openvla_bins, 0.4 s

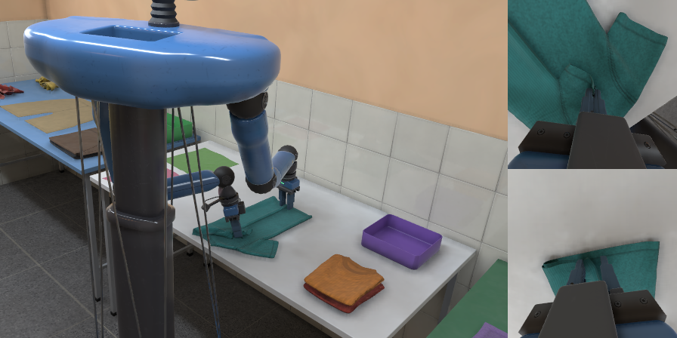R 132 143 2001, 1 89 46, 70 32 -63, 31. L -57 231 1772, 21 91 35, 0 36 -93, 3. Base. Camera 953, 5 -91 -40

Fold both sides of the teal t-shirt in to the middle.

128 130 129 128 128 128 0 128 128 128 128 128 128 12 128 128 128
